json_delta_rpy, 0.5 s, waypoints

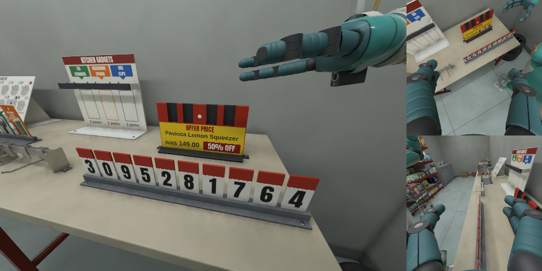R 409 -100 1074, 19 97 -16, 98 -20 -6, 109, tips 0 -64 146, 12 62 147, -12 62 147. L 293 319 1282, 50 -41 -76, -74 -66 -13, 126, tips 0 75 145, 12 -74 147, -12 -74 147. Base. Head -5 23. Camera 200 -7 1055, 92 -7 -39, -8 -100 0

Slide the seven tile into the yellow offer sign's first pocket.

{"right": {"position": {"x": -8.5, "y": 0.3, "z": -30.9}, "rotation": {"roll": -8.8, "pitch": 0.6, "yaw": -2.1}, "grip": 0.61, "thumb": {"thumb_x": 0.0, "thumb_y": 12.3, "thumb_z": -0.4}, "index": {"index_x": 0.0, "index_y": -21.8, "index_z": -0.6}, "middle": {"middle_x": 0.0, "middle_y": -21.8, "middle_z": -0.6}}, "left": {"position": {"x": -0.4, "y": 0.0, "z": 0.4}}, "base": {"forward": -0.1, "left": 0.0, "turn_left": 0.0}}
